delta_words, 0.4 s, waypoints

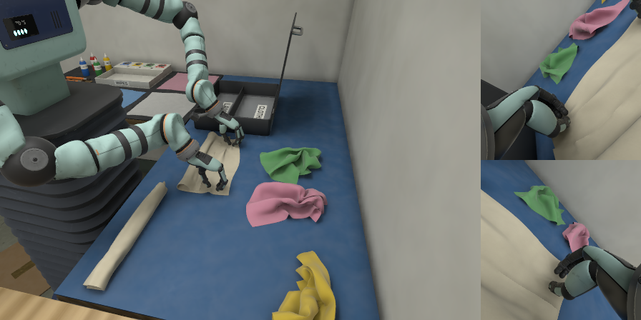R -76 515 603, 3 100 -1, 97 -3 -24, 15, tips 12 26 103, 17 52 104, 4 55 104. L -32 516 825, 3 100 0, -97 3 22, 4, tips 14 -34 101, 18 -49 103, 3 -54 104. Base. Camera 527, 0 58 81, 100 0 0

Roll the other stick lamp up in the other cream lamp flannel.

R down 3 near 2 tipaway 0 close 5t501503500i500499501m500498500 L down 3 tipaway 0 open 8t499506503i500497502m500501500 B500500500
